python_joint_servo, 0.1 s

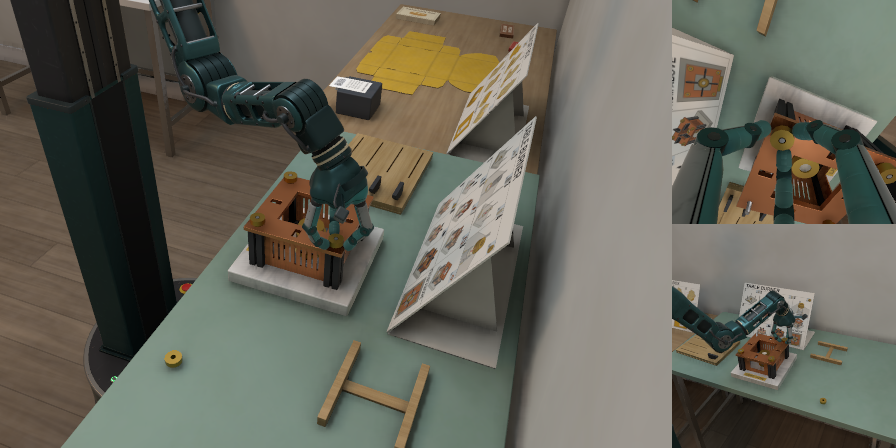R joints 27 26 84 13 -72 161, 540 -211 140, 0 1 -100, -99 15 0, 29, tips 0 -26 152, 18 10 152, -19 11 152. Torso joints 811. Base. Camera 759 -937 768, -23 75 -62, 94 33 5
arm.servo_j([0.478, 0.454, 1.466, 0.226, -1.258, 2.818])
arm.gripper.move(0.029)
arm.move_thumb(0.000, -0.026, 0.152)
arm.move_index(0.018, 0.010, 0.152)
arm.move_middle(-0.019, 0.011, 0.152)
torso.move(0.811)
base.move(0.000, 0.000, 0.000)

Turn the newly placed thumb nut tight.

arm.servo_j([0.478, 0.454, 1.466, 0.226, -1.258, 2.819])
arm.gripper.move(0.037)
arm.move_thumb(0.000, -0.027, 0.152)
arm.move_index(0.023, 0.013, 0.152)
arm.move_middle(-0.023, 0.013, 0.152)
